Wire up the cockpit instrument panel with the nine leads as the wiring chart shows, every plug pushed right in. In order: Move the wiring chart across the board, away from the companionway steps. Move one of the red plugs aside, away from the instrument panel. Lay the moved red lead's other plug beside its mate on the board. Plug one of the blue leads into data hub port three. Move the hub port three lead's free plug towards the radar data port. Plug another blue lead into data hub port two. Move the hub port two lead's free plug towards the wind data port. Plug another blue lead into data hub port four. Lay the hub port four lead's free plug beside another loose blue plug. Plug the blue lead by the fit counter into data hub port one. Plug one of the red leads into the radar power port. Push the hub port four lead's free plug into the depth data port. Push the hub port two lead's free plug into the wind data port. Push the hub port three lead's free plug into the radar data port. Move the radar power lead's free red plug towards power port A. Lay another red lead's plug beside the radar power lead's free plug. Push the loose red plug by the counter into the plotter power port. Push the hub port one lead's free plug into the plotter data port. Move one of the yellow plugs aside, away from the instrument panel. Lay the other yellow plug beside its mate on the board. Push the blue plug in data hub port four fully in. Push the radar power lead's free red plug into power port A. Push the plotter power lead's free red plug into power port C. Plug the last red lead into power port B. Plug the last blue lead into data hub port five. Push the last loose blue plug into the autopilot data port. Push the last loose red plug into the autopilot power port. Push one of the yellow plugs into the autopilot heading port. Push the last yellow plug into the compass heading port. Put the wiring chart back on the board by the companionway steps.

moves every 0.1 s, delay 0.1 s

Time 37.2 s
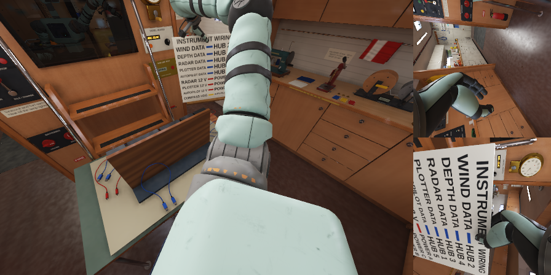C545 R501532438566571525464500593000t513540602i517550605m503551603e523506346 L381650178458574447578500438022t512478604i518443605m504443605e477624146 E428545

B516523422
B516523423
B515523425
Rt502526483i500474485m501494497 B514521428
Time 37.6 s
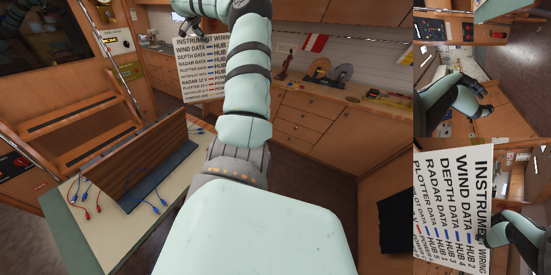C545 R501532438566571525464500593000t513540602i517550605m503551603e523506346 L381650178458574447578500438022t512478604i518443605m503443605e477624146 E428545

B514520433
B513518439
B511516446
B509514454
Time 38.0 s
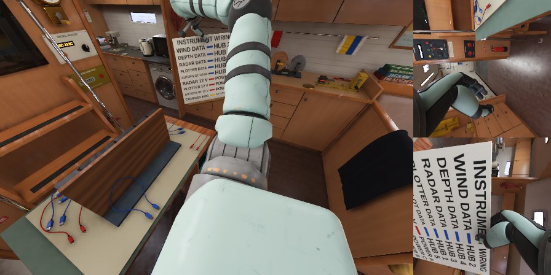C545 R501532439566571525464500593000t513540602i517550605m504552603e522506348 L381650178458574447578500438022t512478604i518443605m504443605e480624147 E428545

B507512463
B505508472
B503505482
B502503492
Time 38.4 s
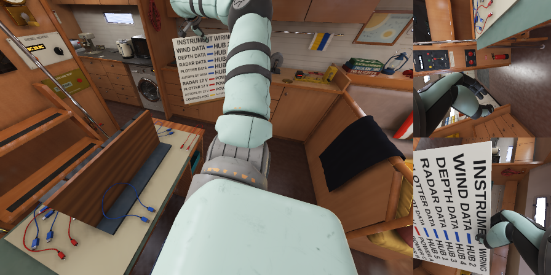C545 R501532439566571525464500593000t513540602i517550605m504552603e523506347 L381651178458574448578500438022t512478604i518443605m504443605e479624147 E428545

hold
hold
hold
hold
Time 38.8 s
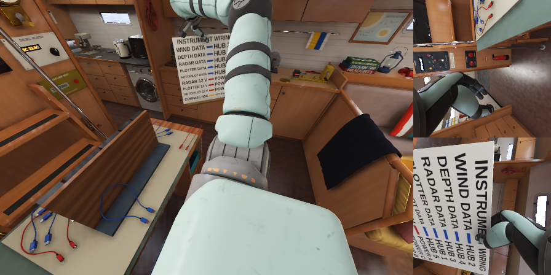C545 R501532438566571525464500593000t513540602i517550605m504552603e523506346 L381650178458574447578500438022t512478604i518443605m503443605e477624146 E428545

hold
hold
hold
hold
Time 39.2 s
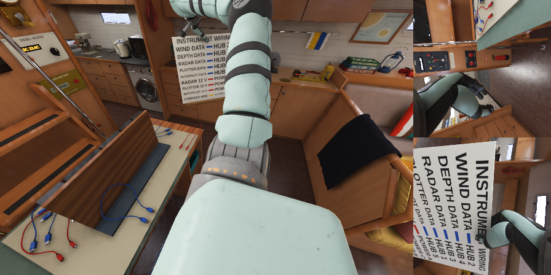C545 R501532438566571525464500593000t513540602i517550605m504552603e523506346 L381650178458574448578500438022t512478604i518443605m503443605e477624146 E428545

hold
E514502
E542508
E574514
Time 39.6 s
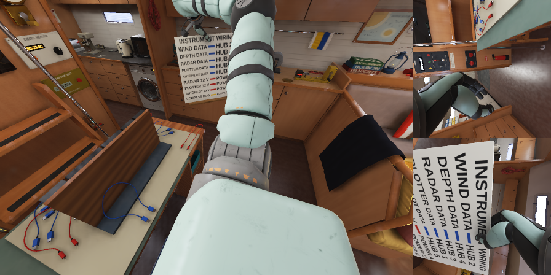C545 R507532438567571523467500595000t513540602i517550605m504552603e527506345 L379650181457574449577500436022t512478604i518443605m504443605e475624147 E430545

E597519
E602520
E587517
E556511
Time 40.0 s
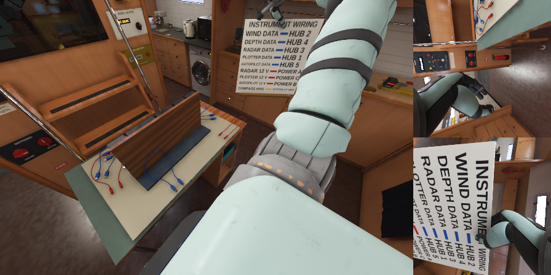C550 R588530420570571496506500600000t513540602i517550605m504552603e569504327 L370649233440574470546500411022t512478604i518443605m504443605e445622164 E453549

hold
hold
Rt502525484i499474485m500494498
hold
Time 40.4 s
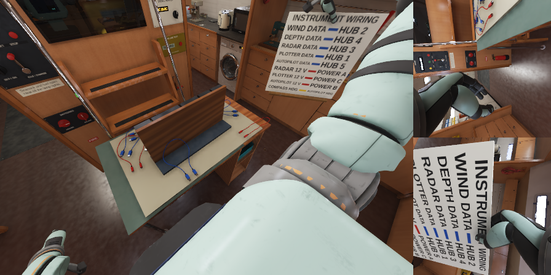C551 R613530406569571486520500598000t513540602i517550605m504552603e582504316 L372648251437574478533500406022t512478604i518443605m504443605e436622173 E461551

hold
hold
R494496496500498500500
R488497493500497500500
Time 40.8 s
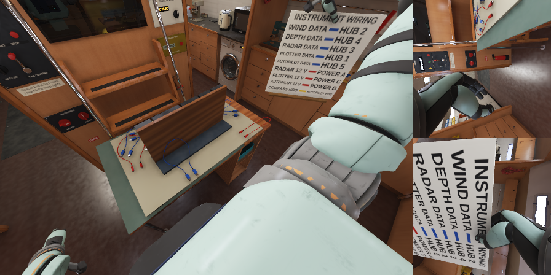C551 R613530406569571486520500598000t513540602i518549605m504552604e582504316 L372648252437574478533500405022t512478604i518443605m504443605e436622173 E461551

R480497489500495500500
R472496485500492500500e507491482
R466496481500490500500e514496480
R462497479500488500500e518502481
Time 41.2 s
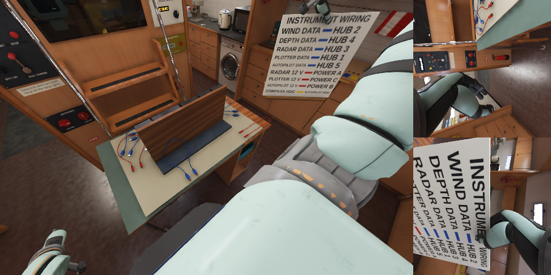C551 R604530402571571493510500599000t513540602i518549605m504552604e584500310 L372648252437574478533500405022t512478604i518443605m504443605e436622173 E461551

R460498478499488501500e516503484
R459498479499488501500e513504487
R459497480500488500500e509503489
R459498480500488500500e509505492
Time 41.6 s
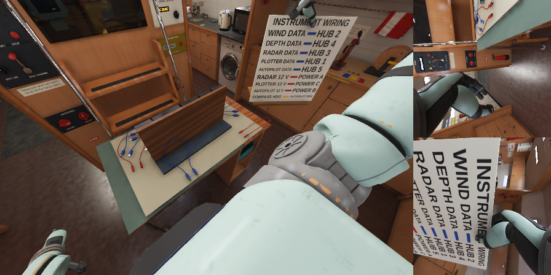C551 R586530394570571507491499600000t513540602i518549604m504552604e591501303 L372648252437574478533500405022t512478604i518443605m503443605e436622173 E461551

R459497479499487500500e507504494
R459497479499487500500e504501495
R459498479499488501500e505506501
R459497479499488501500e505508504
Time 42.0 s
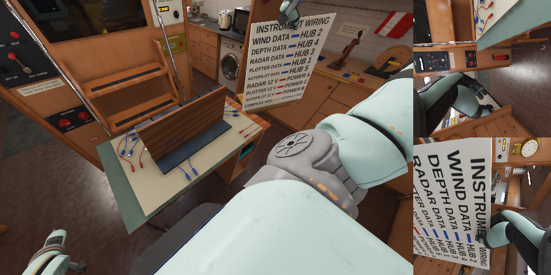C551 R569530386568570520472500596000t513540602i518549604m504552604e594502299 L372648252437574478533500405022t512478604i518443605m504443605e436622173 E461551

R459497480500487500500e501504504
R459497480499487500500e499501505
R459497479499488500500e498501507
R459498480500488501500
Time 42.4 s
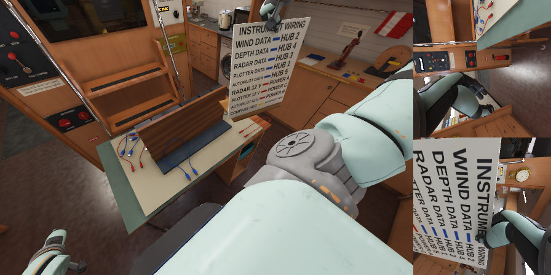C551 R553530379564570531456500590000t513540602i518549604m504552604e595504301 L372648252437574478533500405022t512478604i518443605m503443605e436622173 E461551

R461500481500488501500
R464502481499488500500
R470509484499490500500t504525484m500493497
R477517489500493501500
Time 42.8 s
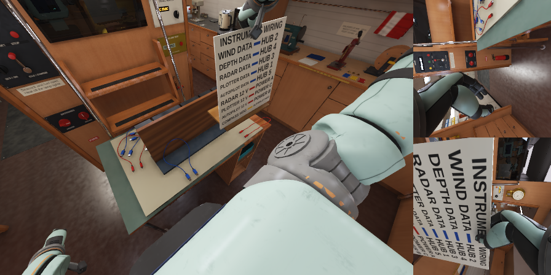C551 R535532370557570543439500579000t513540602i518549604m504552604e593504305 L372648252437574478533500405022t512478604i518443605m504443605e436622173 E461551

R485527493500495501500e500509513
R492534496e501511513
R497539498e500507509
R499541499
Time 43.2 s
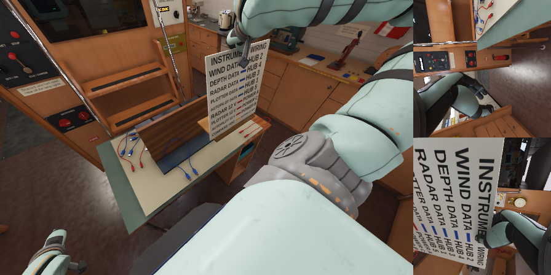C551 R530545368554571546435500576000t513540602i518549604m504552604e592506309 L372648252437574478533500405022t512478604i518443605m504443605e436622173 E461551

R499541499
R499541498
R499539498e503530523
R499538498499499500500e509560530
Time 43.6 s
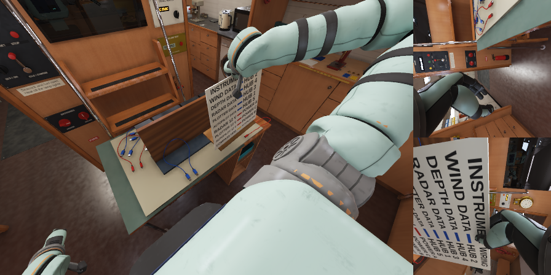C551 R530565368554571546435500576000t513540602i518549604m504552604e592512316 L372648252437574478533500405022t512478604i518443605m503443605e436622173 E461551

R500538499e510575528
R501540499500500500500
R500541498
R499540498
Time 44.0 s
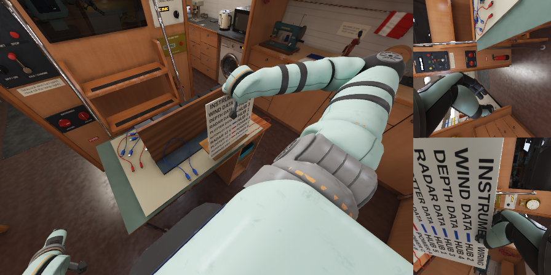C551 R529584368553571546434500575000t513539602i518549604m504552604e595539326 L372648252437574478533500405022t512478604i518443605m504443605e436622173 E461551

R498538497
R498535497
R499531499
R499527499500500500500
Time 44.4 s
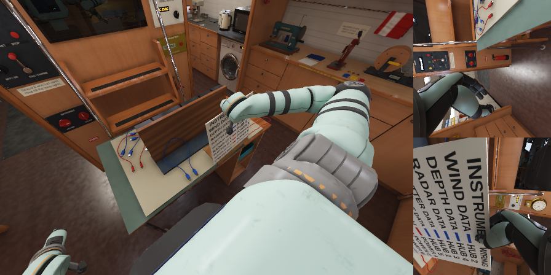C551 R529601368554571546434500575000t513539602i518549604m504552604e595556328 L372648252437574478533500405022t512478604i518443605m504443605e436622173 E461551

R497522500
R496516502
R494510505
R492506507
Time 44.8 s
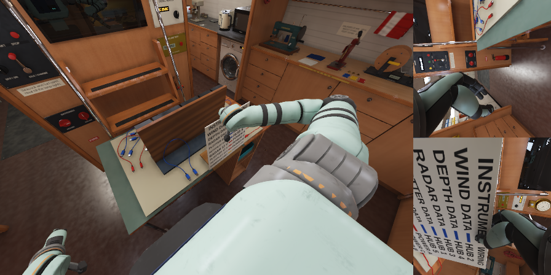C551 R528611369554571546435500576000t513539602i518549604m504552604e593566327 L372648252437574478533500405022t512478604i518443605m503443605e436622173 E461551

R491504508
R490501509
R490500508
R492500507
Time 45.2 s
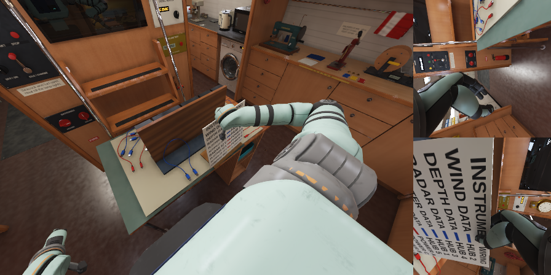C551 R525614374554571546435500576000t513539602i518548604m504552604e590571329 L372648252437574478533500405022t512478604i518443605m504443605e436622173 E461551

R494500504
R496499502
hold
R500498499
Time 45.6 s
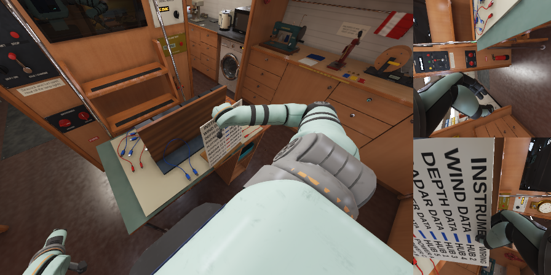C551 R522615376554571546434500576000t512539602i518548604m504552604e587574330 L372648252437574478533500405022t512478604i518443605m504443605e436622173 E461551

R500498499
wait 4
R501498499
Rt506526484i498476486
hold
hold
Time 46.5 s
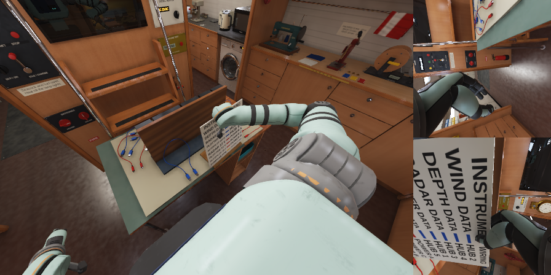C551 R523615377553571546434500575000t513539602i518548604m504552604e588573330 L372648252437574478533500405022t512478604i518443605m504443605e436622173 E461551

R501499500t503517492i499485493m500495498
Rt500503499i500497499m500499500
Rt500499500i499501500m500501500
Rt500499500i499502500m500502500
Rt500498500i499502500m500502500
Rt500498500i500502500m500502500
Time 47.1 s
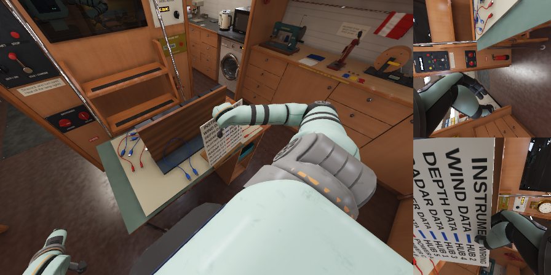C551 R523615377553571546434500575003t512537603i518551605m504554604e588573330 L372649252437574478533500405022t512478604i518443605m504443605e436622173 E461551

Rt500488500i500508500m500508500
Rt500486501i500510500m500509500
Rt500487501i499510500m500509500
Rt500492501i499507500m500506501
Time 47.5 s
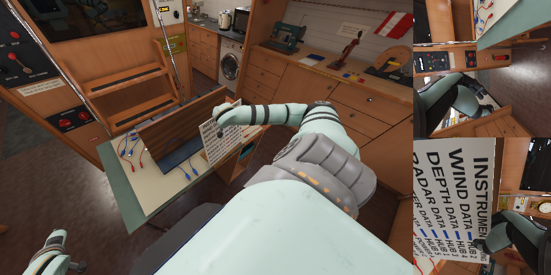C551 R523615377553571546434500575022t512526603i518560605m504563604e588573330 L372648252437574478533500405022t512478604i518443605m504443605e436622173 E461551

R499496499i499500501m500501501
R499490499i500496501m500497501
R499481500t500498500i500495500m500494500
R498472501m500494500
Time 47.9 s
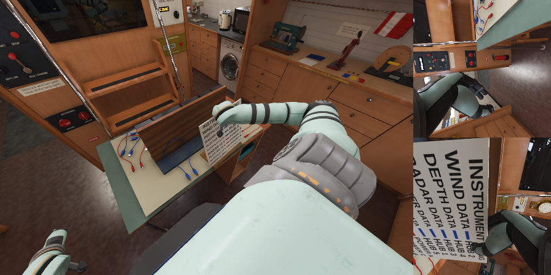C551 R522612377553571546434500575029t512521604i517561606m504564606e588573330 L372648252437574478533500405022t512478604i518443605m504443605e436622173 E461551

R499468499m500495499
R501471491m500497500
R504477481m500499500
R507483470
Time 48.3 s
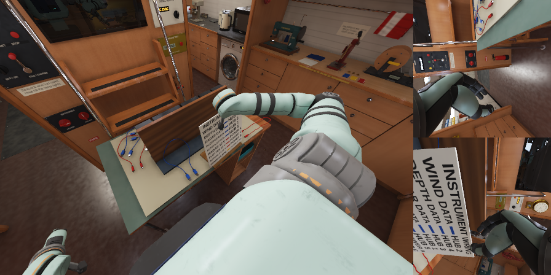C551 R522601376553571546434500575027t512520604i518559605m504559605e588567332 L372648252437574478533500405022t512478604i518443605m504443605e436622173 E461551

R506489466e506508494
R505493476e500541487
R504497490e498539488
Re499517494
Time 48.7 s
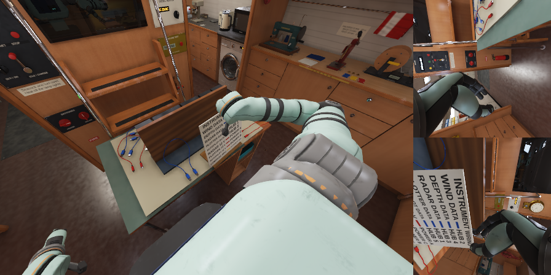C551 R525596364553571546434500575026t512520604i518559605m504559605e590572329 L372648252437574478533500405022t512478604i518443605m504443605e436622173 E461551

hold
hold
hold
B499502498
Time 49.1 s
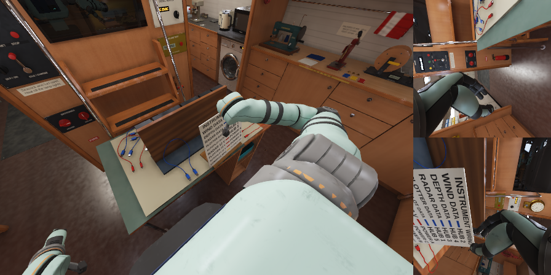C551 R525596364553571546434500575026t512520604i518559605m504559605e590576327 L372648252437574478533500405022t512478604i518443605m504443605e436622173 E461551

B497509490
B493521478
B490533466
B487543455
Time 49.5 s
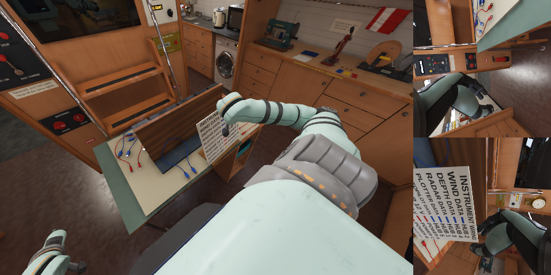C552 R525597362553571546434501575026t512520604i518559605m504559605e587576327 L371648250436574478533500405022t512478604i518443605m504443605e436621171 E461551

B484551446
B483557440
B483560438
B483559438
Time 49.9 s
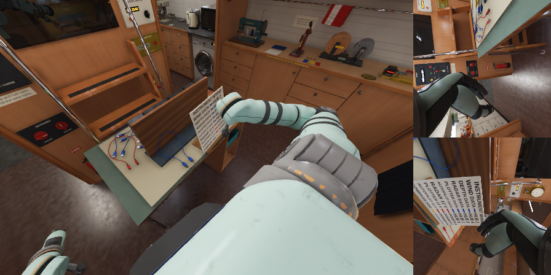C551 R525596363553571547434500575026t512520604i518559605m504559605e588576333 L371648252437574479533501405022t512478604i518443605m504443605e438621175 E461551

B484555441
B485550447
B487542456
B490531467
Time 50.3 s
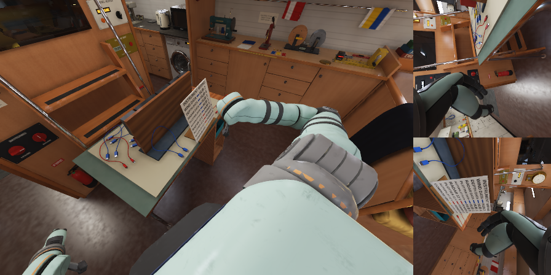C551 R525596364553571547434500575026t512520604i518559605m504559605e590576328 L372648253437574479533501405022t512478604i518443605m503443605e437622175 E461551

B494519480
hold
hold
hold
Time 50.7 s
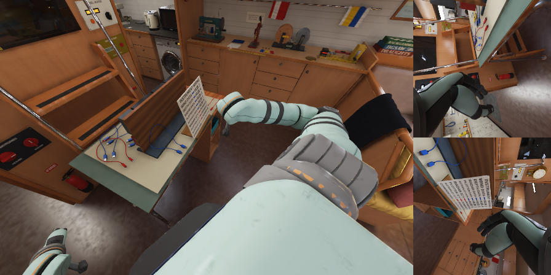C551 R526596365553570547434500575026t512520604i518559605m504559605e592576329 L373649253437574479533501405022t512478604i518443605m504443605e438622176 E461551

hold
hold
hold
R498497496
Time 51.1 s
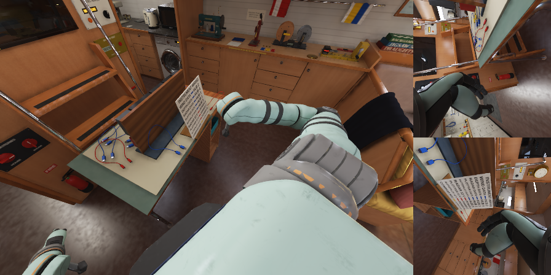C551 R525596363553571546434500575026t512520604i518559605m504559605e589576326 L372648252437574478533500405022t512478604i518443605m504443605e436622172 E461551

R500504499e500506499 L500504499e505507503
R501512501e499517499 L501512501e510516505
R500520501e494543493 L501519501e510523506
R499524501e477589474 L501523501e510525505
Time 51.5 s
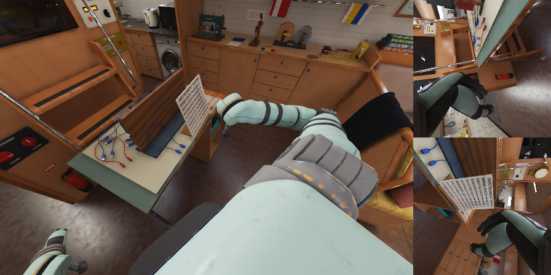C551 R525597363553571546434500575026t512520604i518559605m504559605e590576327 L372649252437574478532500405022t512478604i518443605m503443605e438621174 E461551

R500523501e471593469 L500523499e508524505
R501521499500501499500e480559481 L499520498e506523504
R499520499e491534494 L499518499e505522504
R499521500500500499500e497524499 L500518500e505522504
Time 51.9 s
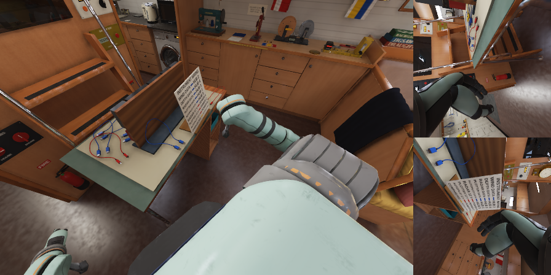C552 R526599363553571545435501576026t512520604i518559605m504559605e582598316 L373650251437574478533500405022t512478604i518443605m504443605e443622175 E461551

R499522501e498522501 L500518500e505522504
R500519501499500499500e497522503 L500515500e505522504
R500512500e495519504 L500508500e505519505
Re497510502 Le505510504
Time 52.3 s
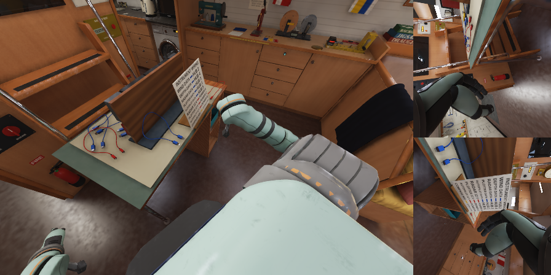C552 R527599361554571545434503575026t512520604i518559605m504559605e582599314 L374649249437574478532500405022t512478604i518443605m504443605e446622175 E461551

R499498499
hold
hold
hold
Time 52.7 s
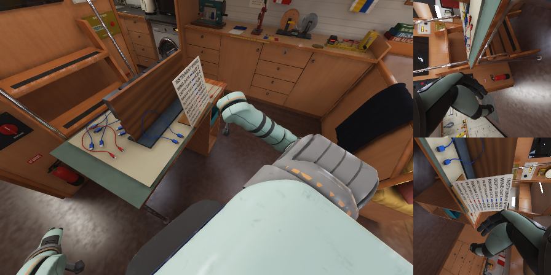C552 R527597361554571545434503575026t512520604i518559605m504559605e581601315 L375647249437574478532500405022t512478604i518443605m504443605e448624176 E461551

L501501499
L503511501501501498500
L509529502504503493500e498497490
L519551500507504488500e496494481
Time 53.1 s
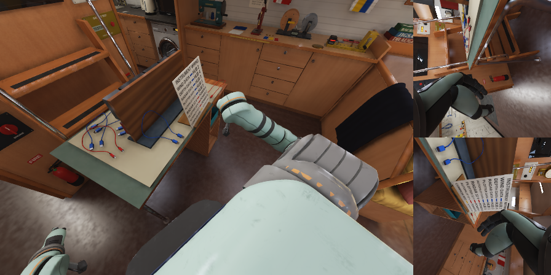C552 R527598361554571545434503575026t512520604i518559605m504559605e581601315 L376651250438576480531501405022t512478604i518443605m504443605e448624175 E461551

L529571491509503483500e496491475
L539584476510501479500e495488470
L546588457510498476500e494485466
L548583437509495474500e494483466
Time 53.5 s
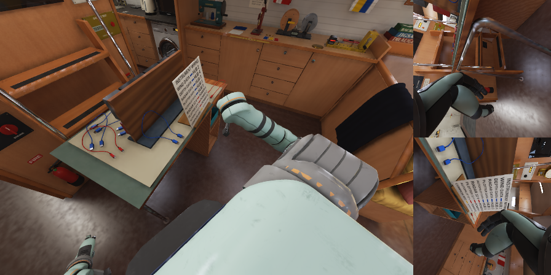C552 R527598361554571545434503575026t512520604i518559605m504559605e581601315 L391684244460591493530505405023t512478604i518443605m504443605e447620166 E461551

L546570424508491475500e493482468
L539552421505489479500
L529535429503490484500
L518520448502493490500
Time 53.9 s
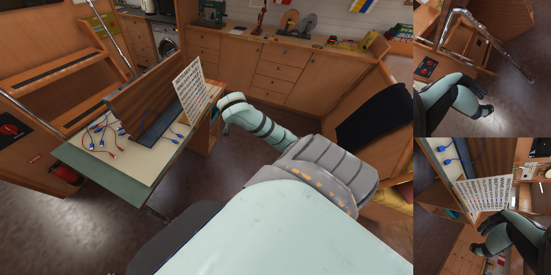C552 R527598361554571545434503575026t512520604i518559605m504559605e581601315 L410712212493600499544502410023t512478604i518443605m504443605e445613153 E461551

L509508471500496495500
L503502490
L501500499500500499500
L500499501
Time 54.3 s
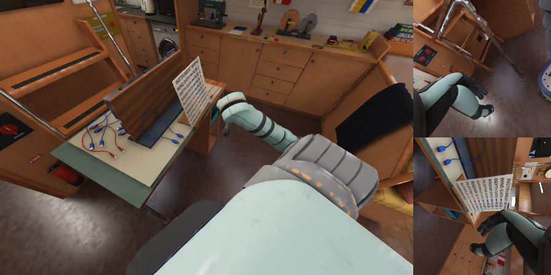C552 R527598361554571545434503575026t512520604i518559605m504559605e581601315 L414716201499600500549500413023t512478604i518443605m504443605e444610149 E461551

hold
hold
hold
L500499501
hold
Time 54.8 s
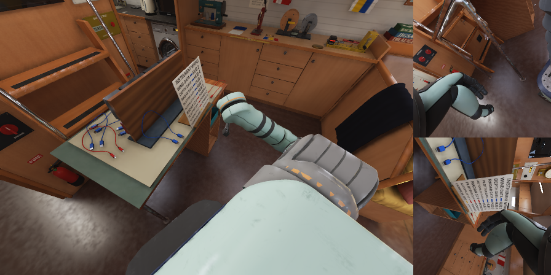C552 R527598361554571545434503575026t512520604i518559605m504559605e581601315 L414716202500600500549500413023t512478604i518443605m504443605e443610149 E461551

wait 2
Rt500498501i500503501m500498499
Rt500490502i499512502m500488491
Rt500479501i497522501m501480477
Rt501474499i496525498m501480467
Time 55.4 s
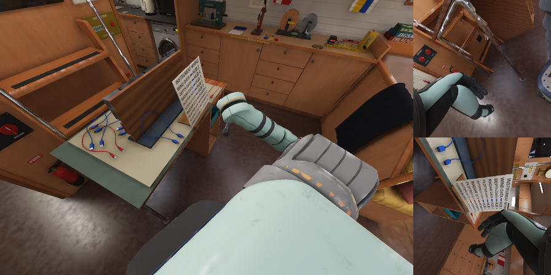C552 R527598361554571545434503575032t512514606i517566607m503551600e581601315 L414716202500600500549500413023t512478604i518443605m504443605e443610149 E461551

Rt500479497i496518496m502490470
Rt501488497m501497482
Ri499504499m500499492
Rm500500495
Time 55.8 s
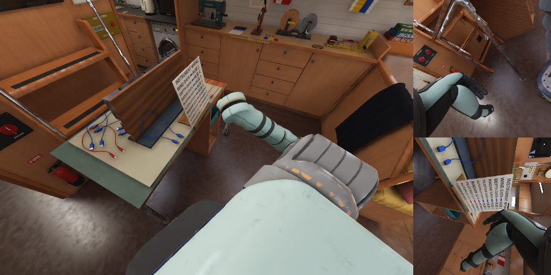C552 R527598361554571545434503575058t513491604i513588604m505536567e581601315 L414716202500600500549500413023t512478604i518443605m504443605e443610149 E461551

Rt500499500
hold
B499503500
B494513500
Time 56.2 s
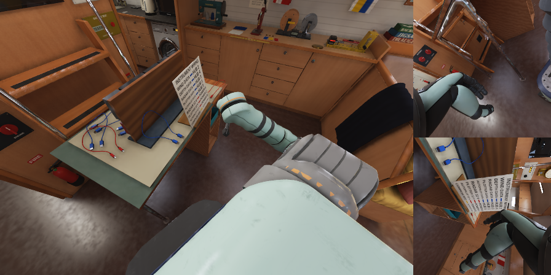C552 R527598361554571545434503575061t513489603i513589604m505536563e581601315 L414716202500600500549500413023t512478604i518443605m504443605e443610149 E461551

B488524500
B486528500
B490522500
B496511499
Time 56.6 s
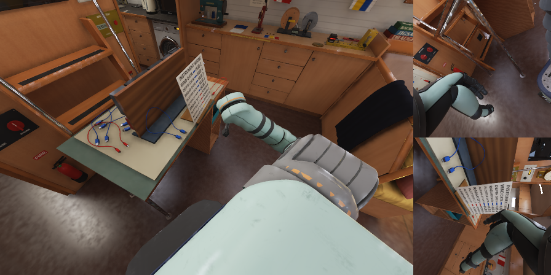C552 R527597361554571545434503575060t513490603i513589604m505536563e581601317 L414716202500600500549500413023t512478604i518443605m504443605e444610151 E461551

B500505498
B503506496
B505511494
B507516491
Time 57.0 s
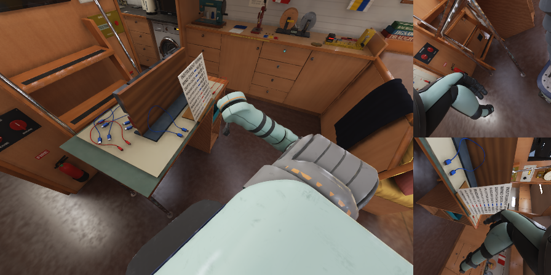C553 R527598361554571544435503576060t513490603i513589604m505536563e581600314 L413716201500600500549500413023t512478604i518443605m504443605e443610148 E461551

B509521489
B510525487
L499500500 B512529484
B514533482
